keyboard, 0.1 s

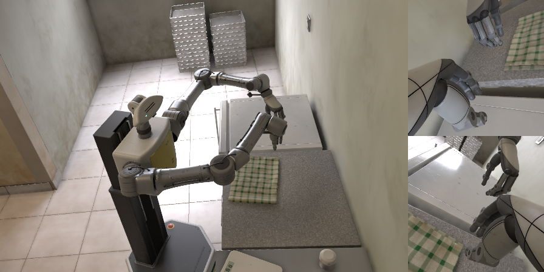R 224 1247 1450, 0 100 0, 20 0 98, 28, tips 15 29 134, 24 73 135, 6 73 135, -11 73 131. L 248 1249 1648, 4 100 -7, -55 8 83, 32, tips 15 -26 134, 25 -75 135, 6 -75 135, -11 -75 131. Camera 1367, -7 62 78, 99 11 0

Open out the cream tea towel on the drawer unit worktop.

-
